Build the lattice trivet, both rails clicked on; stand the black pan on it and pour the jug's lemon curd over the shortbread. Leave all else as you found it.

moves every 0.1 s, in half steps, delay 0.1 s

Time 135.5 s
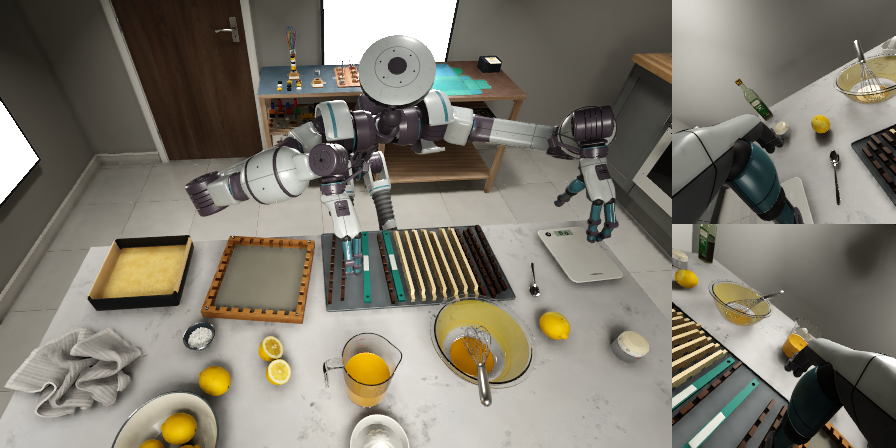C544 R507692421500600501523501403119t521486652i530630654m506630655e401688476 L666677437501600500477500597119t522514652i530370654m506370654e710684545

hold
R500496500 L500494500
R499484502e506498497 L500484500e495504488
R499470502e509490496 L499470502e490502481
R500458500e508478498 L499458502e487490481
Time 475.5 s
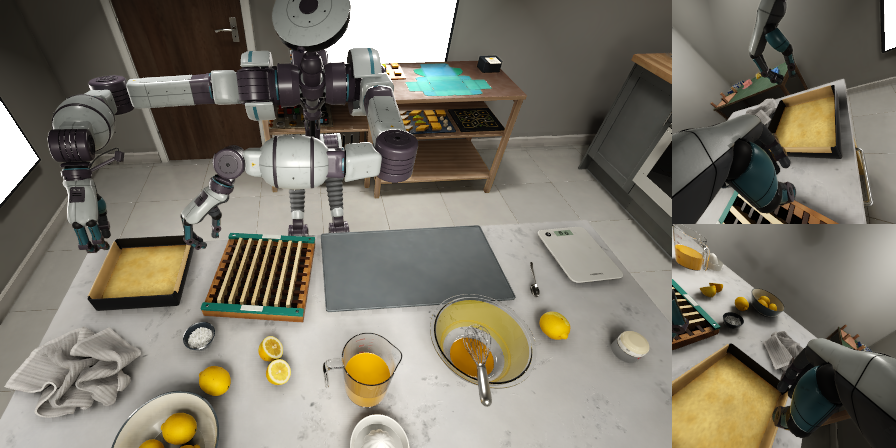C544 R342686426497600500519501402025t521536653i530580654m506580655e307647560 L404700440501600497578501562024t522464653i530420655m506420654e540648470

R488516500501464498500 L480502487499518502500
R488516498500464500500 L478502486499518502500
R488516498500462500500 L478502486500518500500
R488516498500462500500 L478502486500518500500e482502499
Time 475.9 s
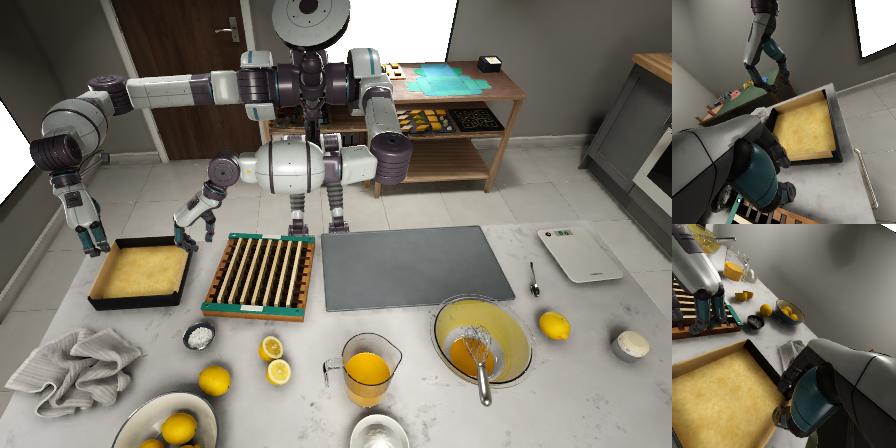C544 R339690426497600499545501411025t521536653i530580654m506580655e307646559 L400700437501600497586501551024t522464653i530420655m506420654e537650469

R488516498500462500500 L479502484500518500500
R488516498502462501500 L480500487500520500500
R489516499502462501500 L480500487499520502500
R489516499500462500500 L481504485499518502500
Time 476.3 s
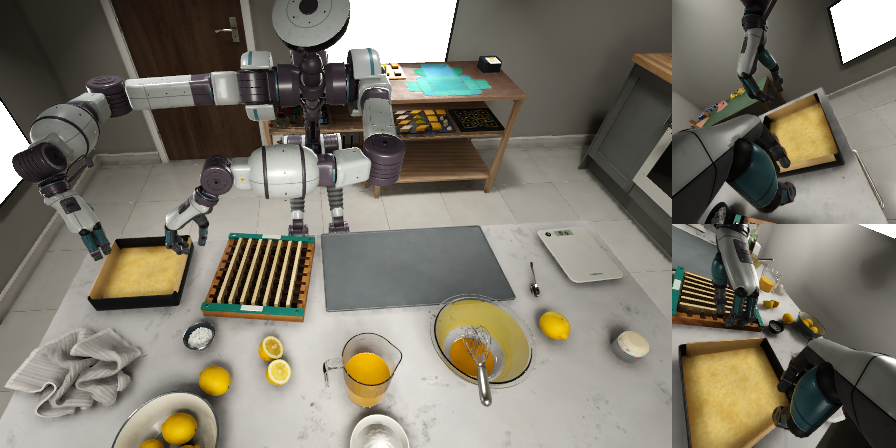C544 R337693425497600499568501427025t521536653i530580654m506580655e308645555 L395700435501600497593500538024t522464653i530420655m506420654e532651469

R488516498499462502500e507486472 L479502484500518500500
R488516498499462502500e511484465 L477502487500518500500
R488516498502464501500e512486466 L479502488499518502500
R488518500502464501500e513488461 L482506487499516502500e479502500
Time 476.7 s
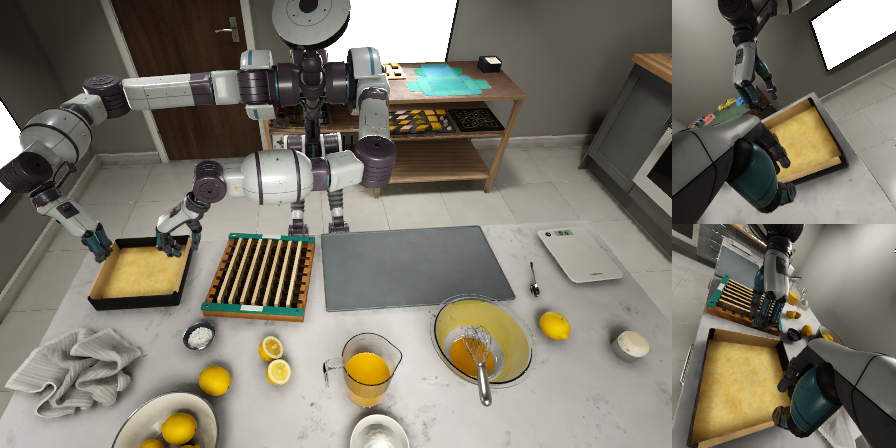C544 R334696425497600497586501449025t521536653i530580654m506581655e309643548 L391701431500600497597500525024t522464653i530420655m506420654e526653470

R488514498500462500500 L484500488498514499500e479486500
R488512498500462500500 L485500489498514499500e477486501
R488516498502462501500 L484502491500514500500e476494502
R489516499501462503500 L489508491500510500500
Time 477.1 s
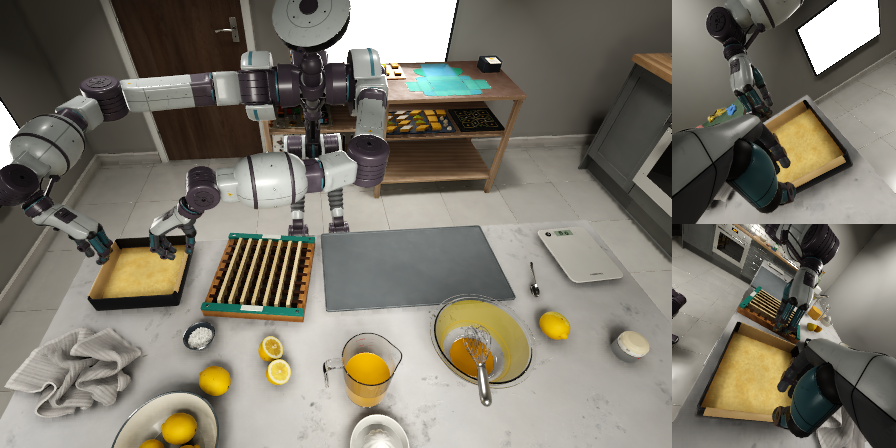C544 R331699425499600496597500475025t521536653i530580654m506581655e312641540 L387701429500600496599500514024t522464653i530420655m506420654e521652470

R489516499502464501500 L493512492500506500500
R490512497502468501500 L492514493499506502500
R493512496500474500500 L493512496499506502500
R494518499500480500500 L497512498
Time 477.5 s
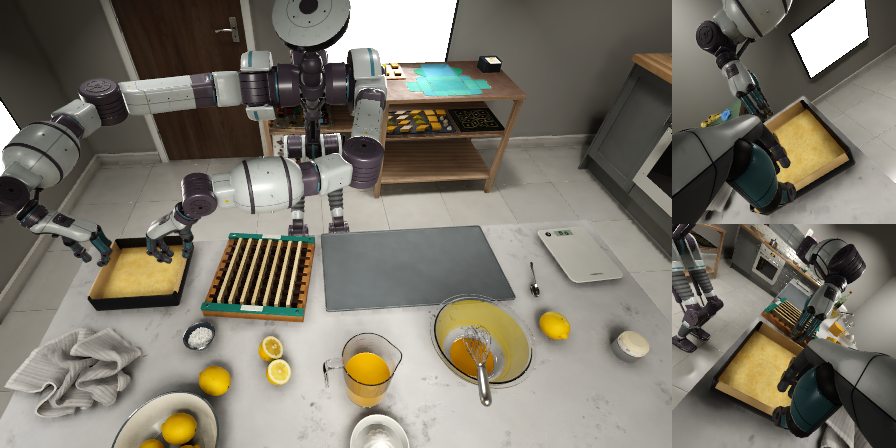C544 R329702424499600496600501500025t521536653i530580654m506581655e316639532 L385704428499600496600501508024t522464653i530420655m506420654e517654470

R495522502501488503500 L500508500
R497522501501494503500 L500510500
R500516500 L500508500
R501508498
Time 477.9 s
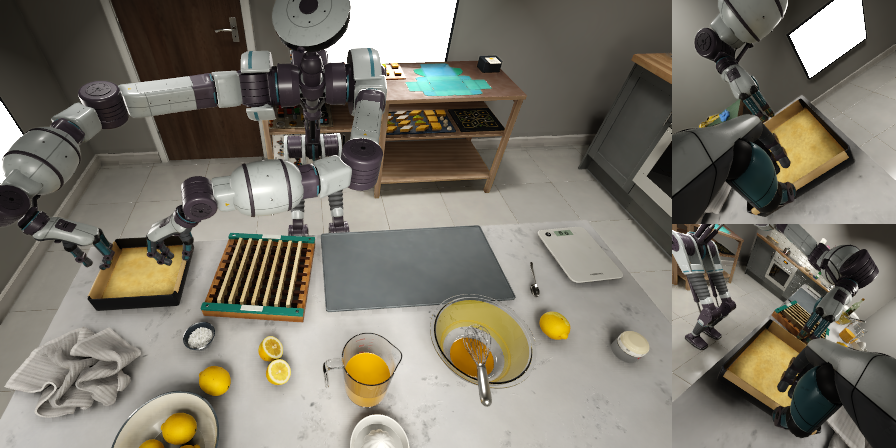C544 R328707424499600496600501508025t521536653i530580654m506581655e317640528 L385706427499600496600501507024t522464653i530420655m506420654e517656470

hold
hold
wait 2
R494502506502500497500 L500506504499500497500
R491506511501500494500 L498514508
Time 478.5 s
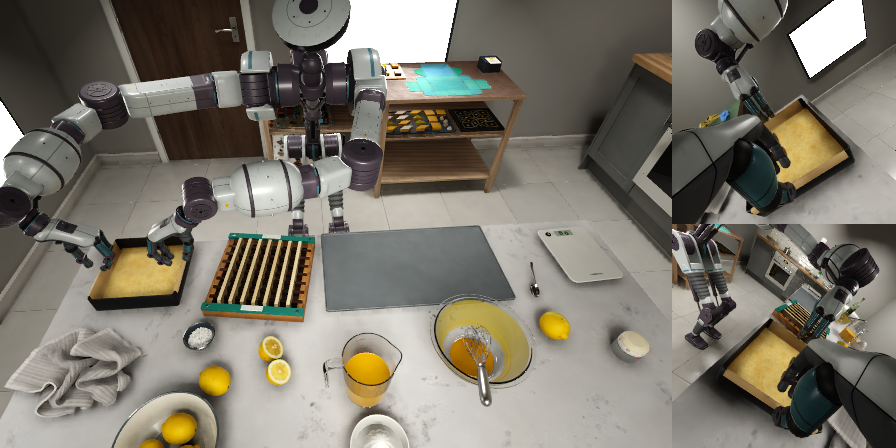C544 R329707424499600496600501508025t521536653i530580654m506581655e317640528 L385706428499600496600501507024t522464653i530420655m506420654e517656470

R492518509 L498524508499502497500
R498530503 L498532503
R501534498 L500534500e497514501
R501532498 L501532498e500510500
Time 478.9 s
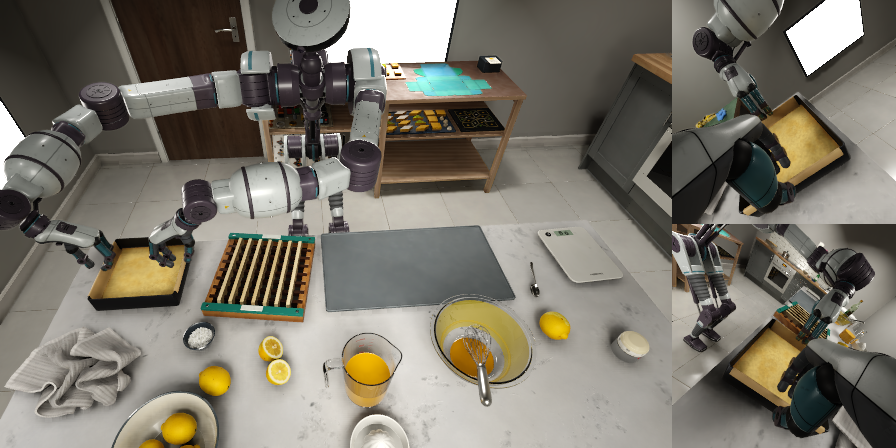C544 R327711426502600496600499508025t521536653i530580654m506581655e317642528 L385711429501600495600499507024t522464653i530420655m506420654e516658471

R500526500e501500494 L500526500
R499520502 L499520502
R500510500 L500510500
hold
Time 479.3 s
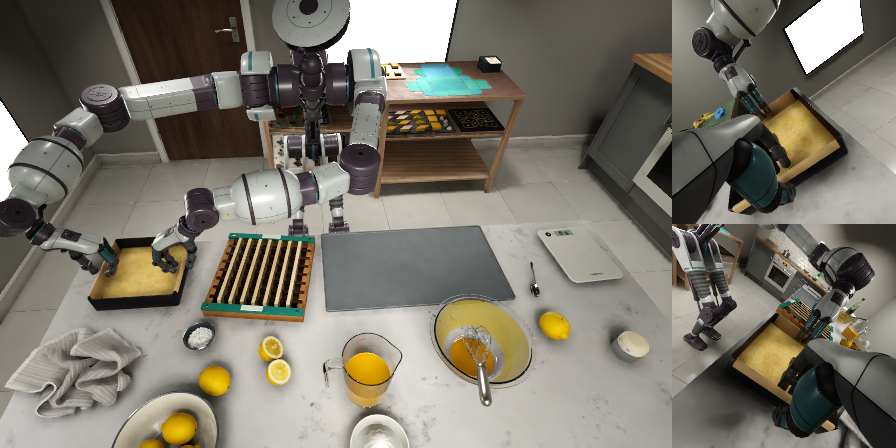C544 R327716425502600496600499508025t521536653i530580654m506581655e317642527 L385717429501600495600499507024t522464653i530420655m506420654e516660471

hold
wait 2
Rt500502500i500499500m500498500 Lt500498500i500502500m500502500
Rt500505500i500496500m500495500 Lt500495500i500505500m500505500
Rm500495500 Lm500505500
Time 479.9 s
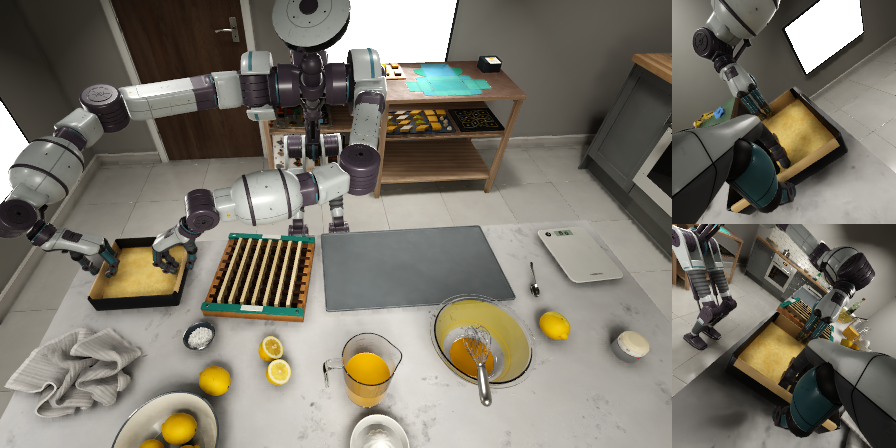C544 R327717426502600496600499508023t521536653i530579654m506579655e317643527 L385717429501600495600499507022t522463653i530421655m506421654e516661471

Rt500504500i500496500m500495500 Lt500495500i500505500m500505500
Rt500504500i500496500m500495500 Lt500496500i500505500m500505500
Rt500504500i500496500m500495500 Lt500496500i500505500m500505500
Rt500504500i500495500m500500499 Lt500496500i500505500m500505500
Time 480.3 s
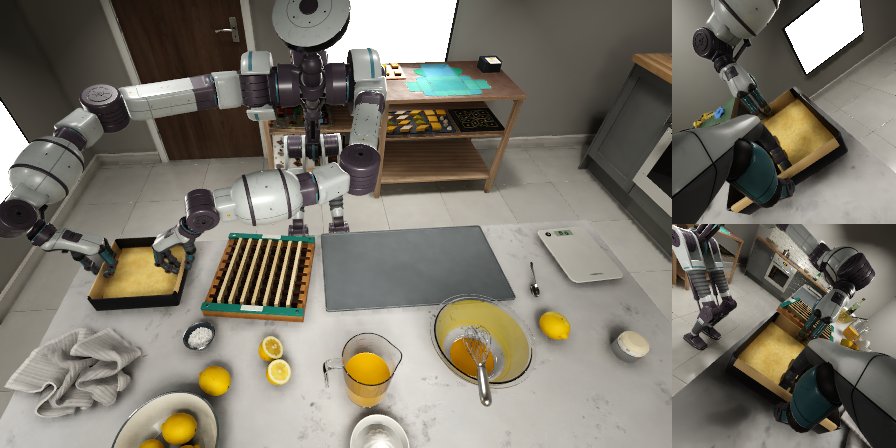C544 R328717426502600496600499508012t521542653i530574655m506574655e317643527 L385717429501600495600499507010t522457653i530427655m506428655e516661471

Rt500504500i499500500m500501499 Lt499496500i500505500m500505500
Rt500504500i500501500 Lt499496500i500506500m500505500
Rt500504500 Lt500497499i500502499m500501499
Rt500504500 Lt501487495i500507496m500503497
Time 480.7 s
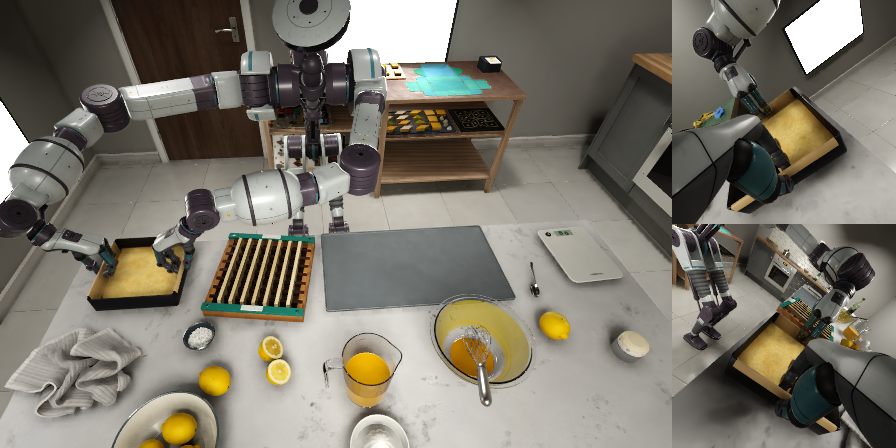C544 R327717426502600496600499508007t521547653i530574655m506574654e317643527 L385717429501600495600499507001t521454654i530433655m506433655e516661471

Rt500504500 Lt503475490i500514493m501507496
Rt501506498i500494498m500498499 Lt504469486i499519491m501509495
Rt499500500i500498500m500499500 L499498502m501509496
Rt500498500i500501500m500496500
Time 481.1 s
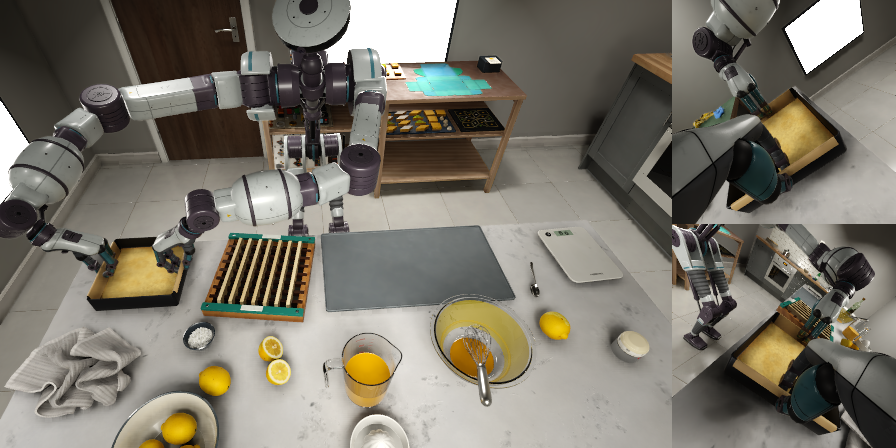C544 R327717426502600496600499508001t522551653i530572654m506573654e317643527 L385717429501600495600499507000t521452652i528434653m506434653e516661471

Ri500501500
Rm500499500 Li503519492
Rt501512496i500491497m500497498
Rt503524490i499484494m501493496
Rt504531486i499480492m501490495
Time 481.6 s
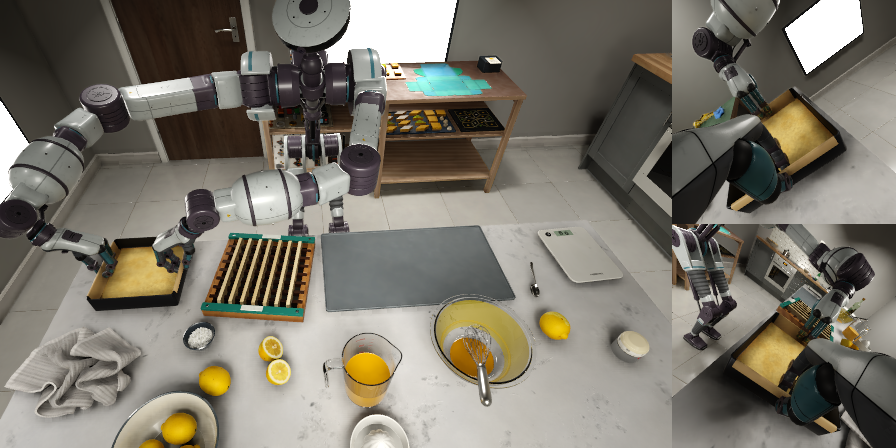C544 R327717426502600496600499508000t522551653i530571654m506571654e317643527 L385717429501600495600499507000t522451652i531434654m506434653e516661471

hold
Rt504528487
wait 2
R500496500
R500492500 L500492500
R502482501 L500482500
R502466501 L502466501
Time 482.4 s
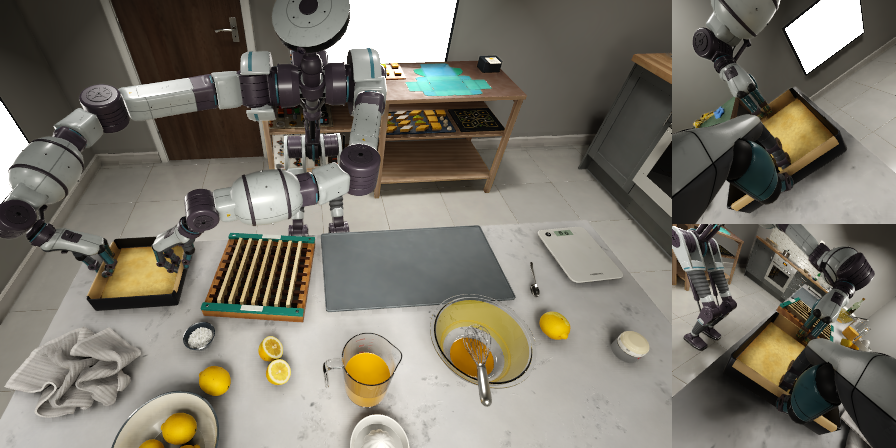C544 R327717426502600496600499508000t522553652i530570654m506571654e317643527 L385717429501600495600499507000t522451652i532434654m506434653e516661471

R503454502 L503454504
R510446506500502500500 L510442506
R519440511 L520442509e521466496
R539442517500502500500 L539444513500502500500e540468495
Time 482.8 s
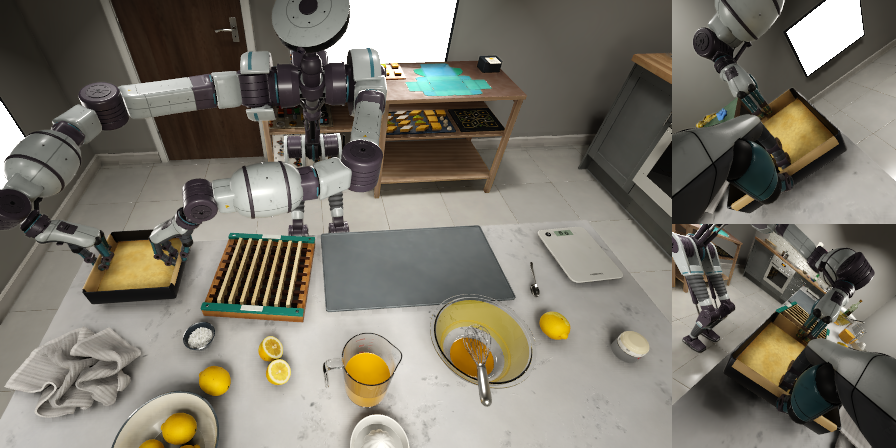C544 R329708426502600496600498507000t522553652i530570654m506571653e316641529 L386708429501600495600499507000t522451652i532434654m506434653e517657470

R558448523500502500500 L558450519501504498500e558474496
R577458530500504500500 L579458523501504498500e582482498
R591466535500506500500 L593468527502504501500e594492500
R600480535 L601482525502506501500e603498505
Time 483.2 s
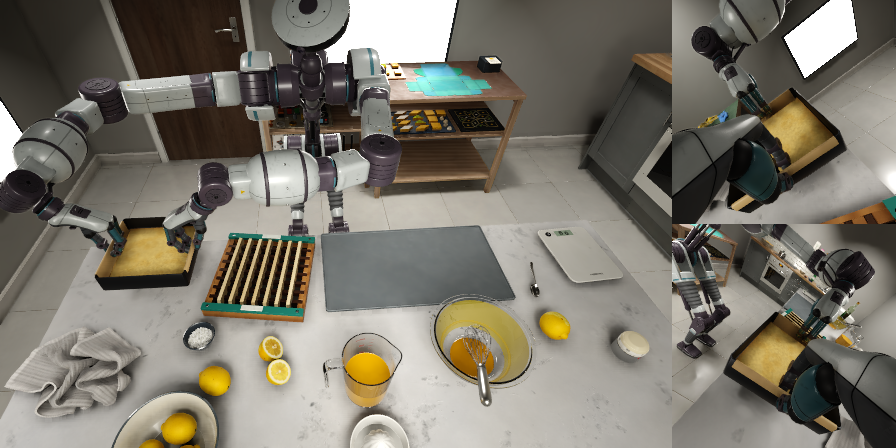C544 R342699431501600496600499505000t522553652i530570654m506571654e314640536 L399699433501600495600499505000t523451652i532434654m506434653e530651469

R601490532501504498500 L603492521e598500509
R603498525501506498500 L603498517501506498500e598506514
R604498519499506497500 L604496510501506498500e593508518
R604498515499504497500 L605498501503506499500e591510521
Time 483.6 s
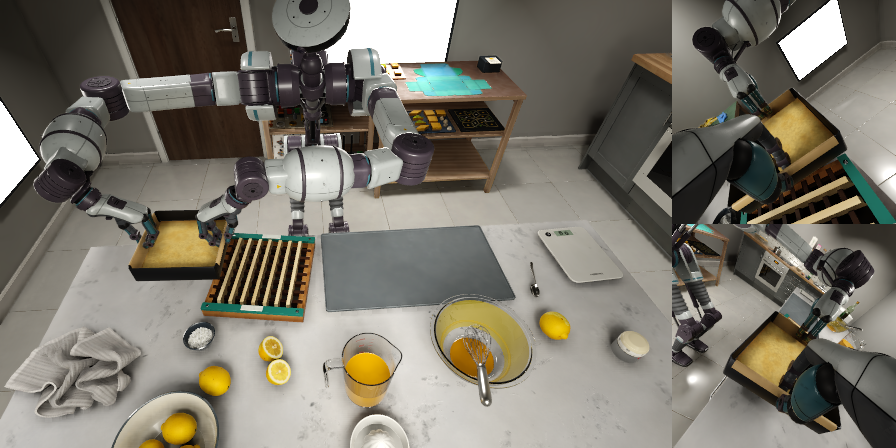C544 R363697437501600497600499501000t522553652i530570654m506571654e312641542 L421698437500600494600500501000t523452652i532434654m506434653e552652471

R604494506498504499500 L606494495503506499500e583508524
R606496500500506500500 L604498490503506499500e579510526
R605496492499506497500 L604498483501506498500e574510528
R604498487499504497500 L603498475501506498500e569506527
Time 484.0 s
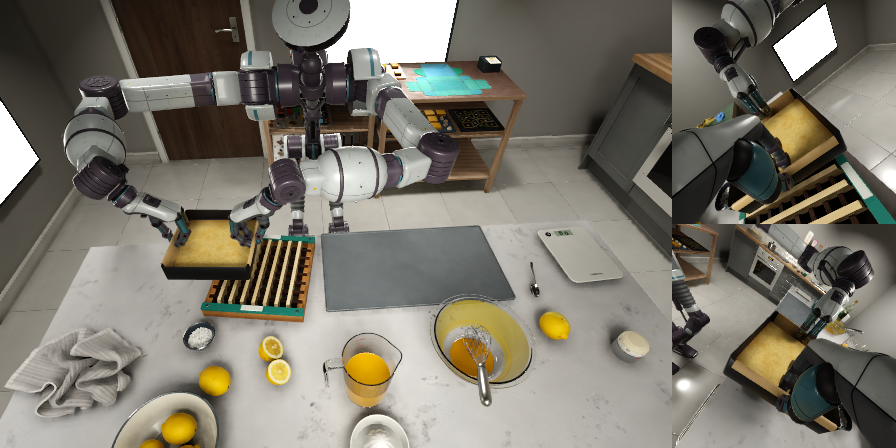C544 R386697438500600497600500497000t522553652i530570654m506571653e313639538 L443697435500600495600500497000t523452652i532435654m506434653e570654476

R599496482499504497500e524478449 L600496473501506498500e562506528
R596494480498506499500e528474447 L595496470501504498500e554504526
R590494479498506499500e528478447 L588498469501504498500e546504524
R573504484e525486455 L572504474501504498500e535508520
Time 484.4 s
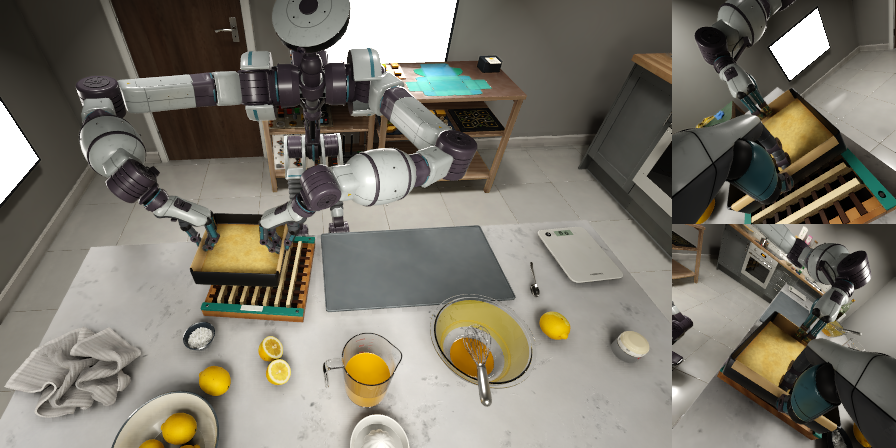C544 R406697433500600496600499494000t522553652i530570654m506571654e318635527 L464697429500600495600499494000t523452652i532435654m506434653e585656482

R553506486499502497500 L551506478500504500500e525510516
R530510492 L527510488e510506506
R513508498 L512510495e503504502
Le498502499
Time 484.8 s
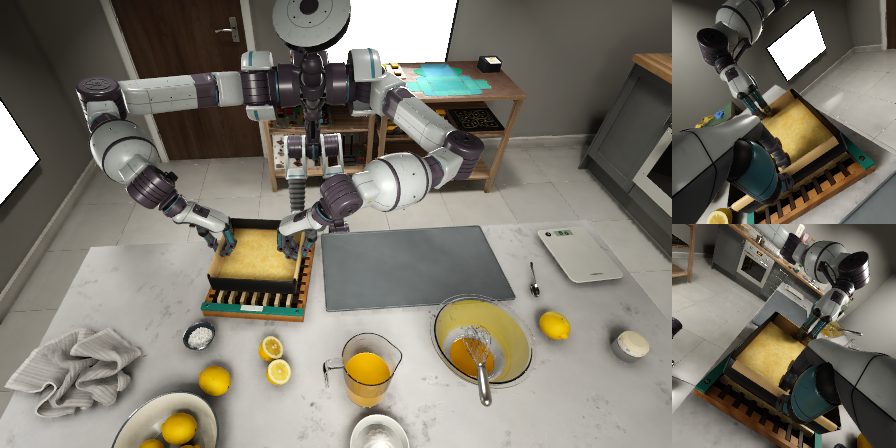C544 R417700431501600497600499492000t522553652i530570654m506571653e322633519 L474700425500600495600500491000t523452652i532435654m506434653e591658486

hold
hold
R502496501
hold
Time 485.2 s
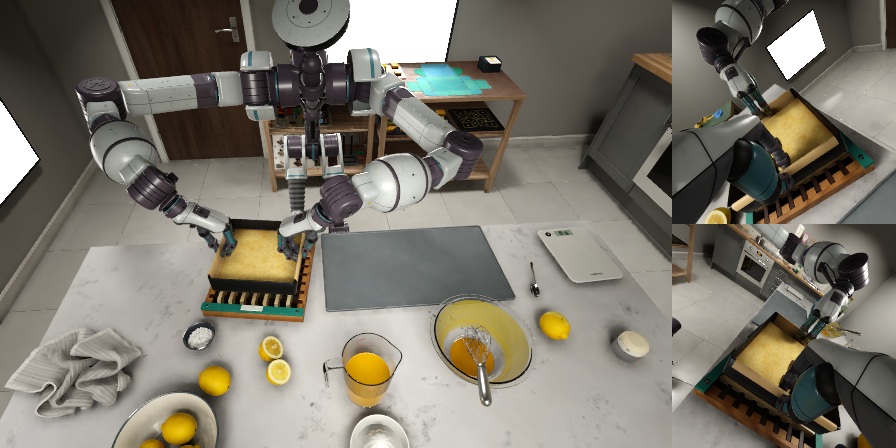C544 R417700431501600496600498492000t522553652i530570654m506571653e322633519 L474700425500600495600499491000t523452652i532435654m506434653e591658486

hold
R501504494 L498504495
R503512490498502499500 L500512488
R502522492 L501522489
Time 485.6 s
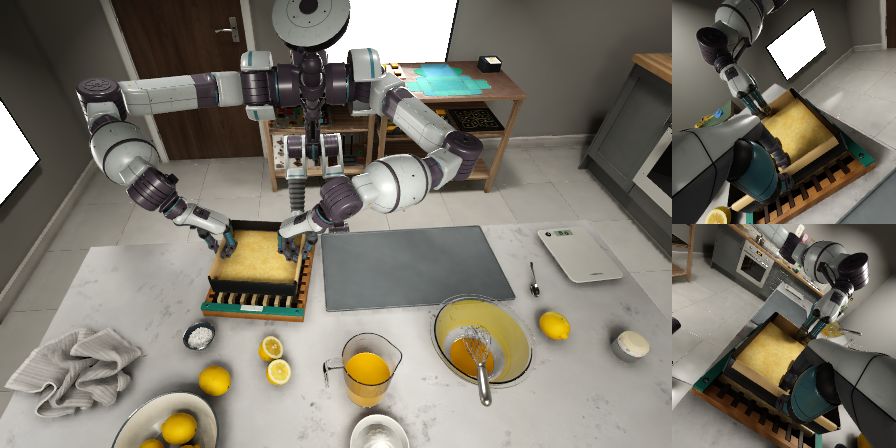C544 R417701430501600496600498492000t522553652i530570654m506570653e323633519 L474701424500600495600499492000t523452652i532435654m506434653e591659486

R502524497 L500524496
R502520501 L499520502
R501512503 L499512502
R501508503 L498506503
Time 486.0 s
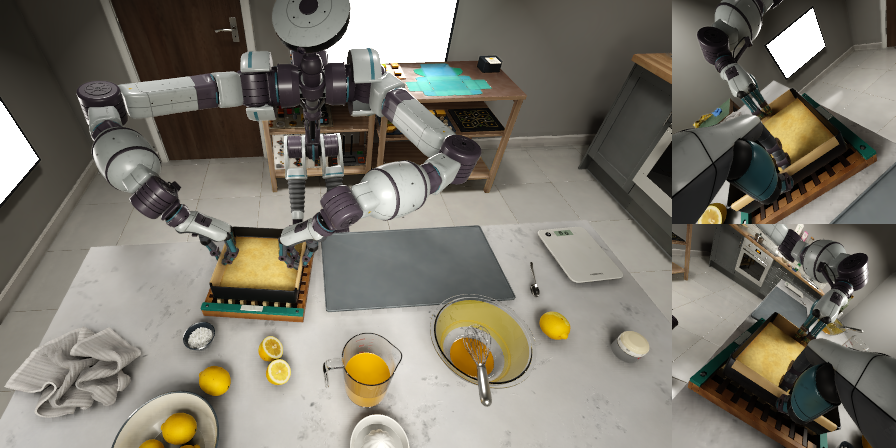C544 R417707429502600496600498491000t522553652i530570654m506570653e323635518 L474707423500600495600499492000t523452652i532435654m506434653e590662486

R501508503 L499506502
L499506502501502498500
hold
hold
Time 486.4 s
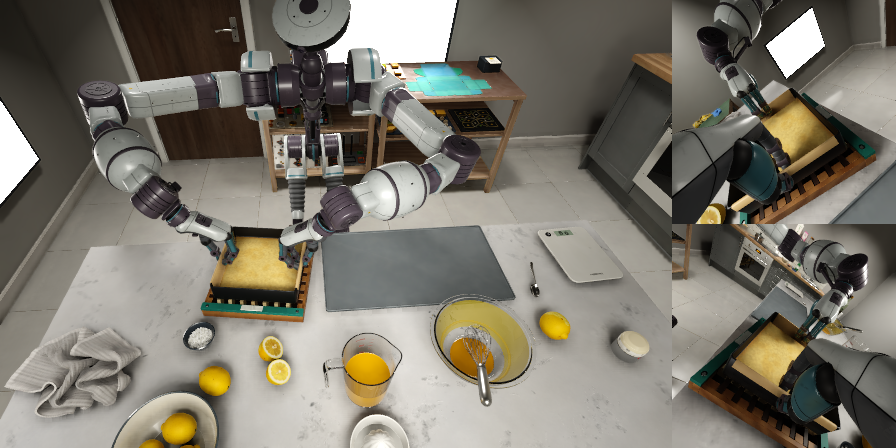C544 R417707429502600495600498491000t522553652i530569654m506570653e323635518 L474707423501600495600499491000t522452652i532435654m506434653e590662486

R500510500t503522490i500486494m500494497 L500510500500500500500t502477491i497514494m500506497
Rt501508497i500495498m500498499 Lt501492497i499505498m500502499
Rt500499500i500501500m500501500 L498508499t500501500i501500500m500499500
L498508499i501499500e502496501
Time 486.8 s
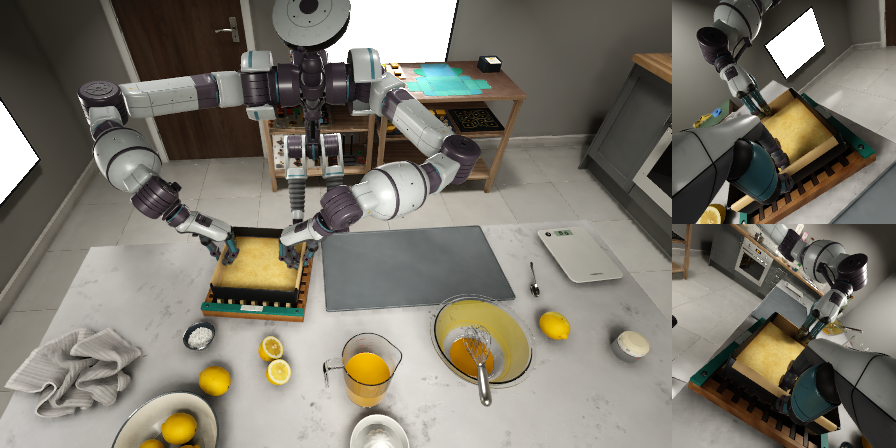C544 R417707429502600495600498491000t521551652i530570654m506571653e323635518 L474707423500600495600499491000t522453652i531434654m506434653e590662486

Ri500501500m500501500 Li501499500m500499500
Rt500500499i500501500m500501500 Lt500500499i500499500m500499500
Rt500498500i500503500m500503500 Lt500502500i501497500m500497500
Rt500490500i500508500m500507500 Lt500506500i500492500m500492500
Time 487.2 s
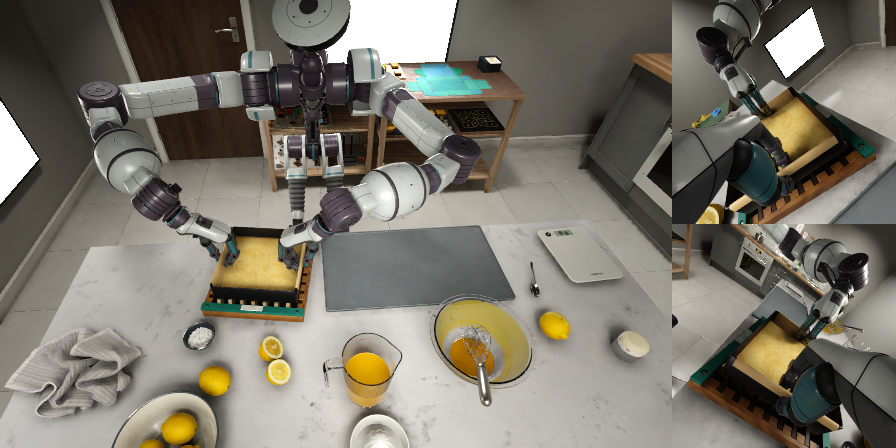C544 R417708429502600496600498491002t521550652i530572654m506572654e323635517 L474708423501600495600499491002t522455653i532433654m506433653e590662486

Rt500484501i500511501m500510501 Lt500511500i499489500m500489500
Rt500484501i500512501m500512501 Lt499511500i498487500m500488501
Rt500487501i500512501m500512501 Lt499507500m500491501
Rt500489500i500511500m500511500 Li499495501
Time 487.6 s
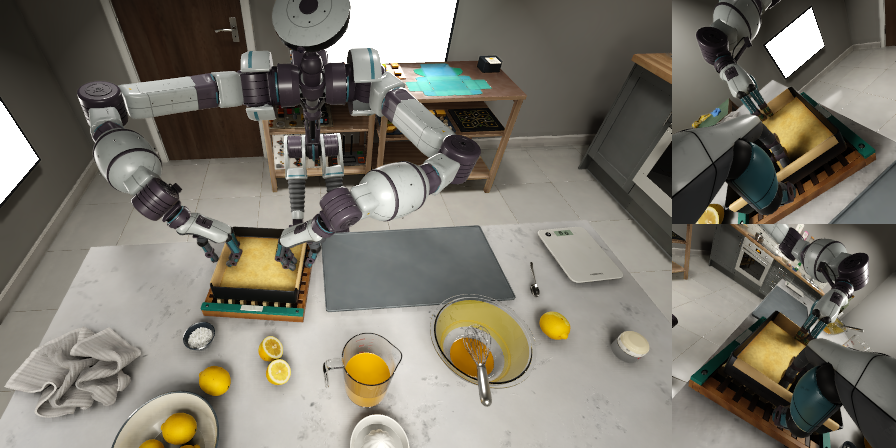C544 R417708429502600496600498491031t521534653i530585655m506585654e323635517 L474708423501600495600499491026t522466653i531420654m506420654e590662486

Rt500489500i500511500m500511500
Rt500491500
Ri500503500
Rm499500500
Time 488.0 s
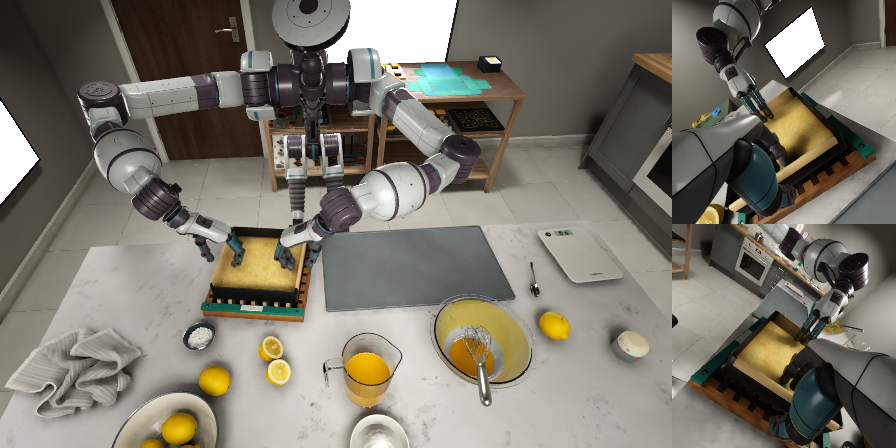C544 R417708429502600496600498491056t521521653i530597655m506597655e323635517 L474708423501600495600499491031t521468653i530417655m506417654e590662486

Ri500499500m500499500
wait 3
R500496500 L500498500
R500490500 L500492500
R500478500 L500482500
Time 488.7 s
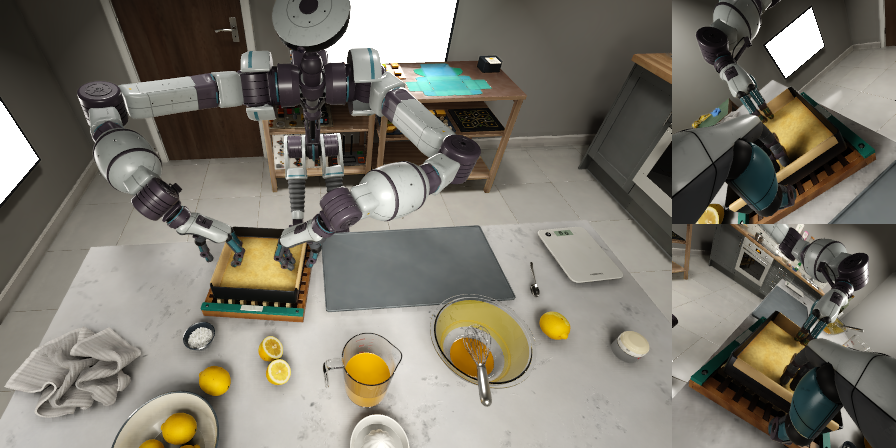C544 R417708429502600496600498491057t521520653i530596655m506597655e323635518 L474708423501600495600499491031t521468653i530417655m506417654e590662486

R500458500e501484503 L500470500
R502438501e500478504 L500458500
R507426495499498502500e507474495 L502456501
R514426487e510474490 L505462503
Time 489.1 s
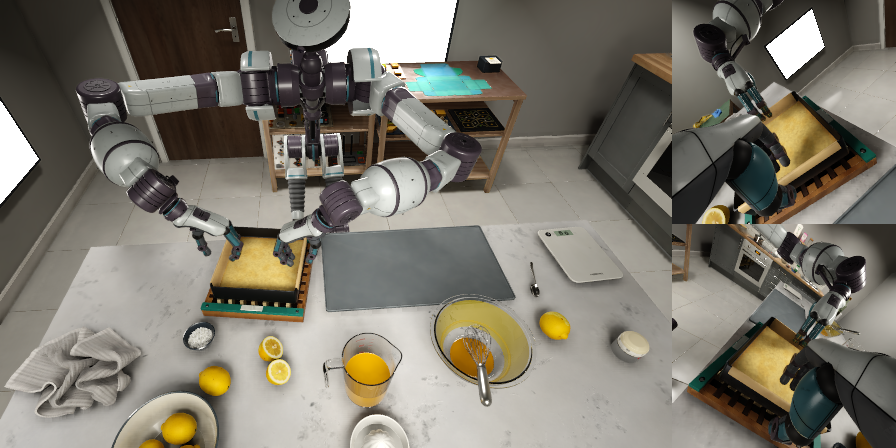C544 R417699429502600495600498491057t521520653i530596655m506597655e323633518 L474702423501600495600499491031t521468653i530417655m506417654e590659485

R530434471496498500500e521474475 L516480509500502500500
R544438454492496498500e530472462 L525480509500504500500
R560464442491496500500e546474443 L538496519502508501500
R570480432489494499500e551480437 L549496523502510501500
